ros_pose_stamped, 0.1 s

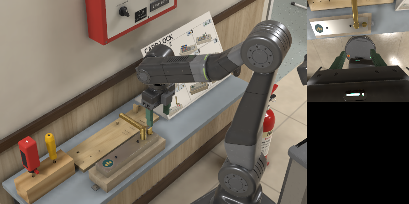R 375 76 214, 0 0 -100, 18 -98 0, 70. Base. Camera -528 786 1204, 62 -47 -63, -60 -80 1
pose: {position: {x: 0.3749, y: 0.0757, z: 0.2140}, orientation: {x: -0.996, y: -0.090, z: -0.002, w: 0.000}}
gripper: {position: 0.0699}
base: {forward: 0.0000, left: 0.0000, turn_left: 0.000}

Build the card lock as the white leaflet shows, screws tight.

finished: true
